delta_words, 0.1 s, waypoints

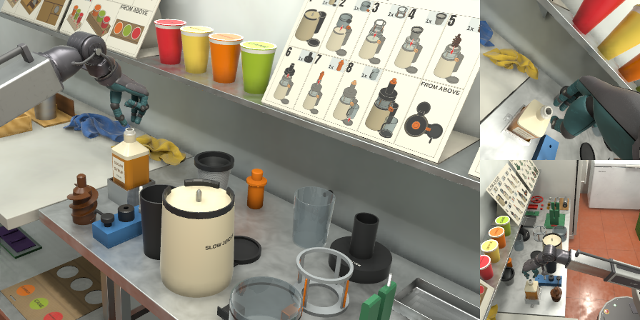R -253 484 1279, 3 100 0, 70 -2 71, 19, tips 15 31 121, 24 65 123, 6 64 123, -8 29 65, -17 31 57. Base. Camera 711, 2 41 91, 100 -6 0

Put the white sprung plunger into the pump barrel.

R right 25 up 16 near 64 tipright 2 open 2t500500500i500499500m500501500r500501507l500500507 B500500500
